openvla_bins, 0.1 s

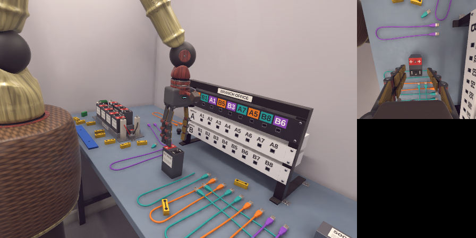R -11 64 712, -9 94 33, 79 -14 60, 64. Base. Camera 440, 9 -94 -33

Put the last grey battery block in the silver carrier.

127 131 129 128 128 128 125 128 128 128
